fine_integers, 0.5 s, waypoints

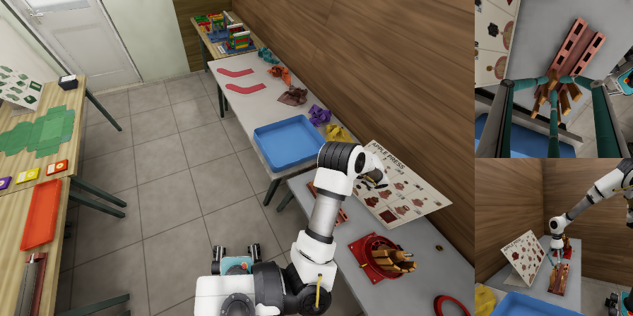R 453 -588 118, -1 0 -100, -33 94 0, 28, tips 0 -20 199, 18 10 200, -18 10 199. Base. Camera 118 -11 1048, 52 -1 -85, -3 -100 0
45276,-58786,11789,5321,-30888,38,2806,0,-2048,19947,1759,1028,19951,-1775,1015,19949,0,0,0

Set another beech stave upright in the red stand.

45251,-58752,9925,5332,-30974,17,2777,0,-2009,19985,1773,1025,19946,-1772,1002,19955,1,-7,3
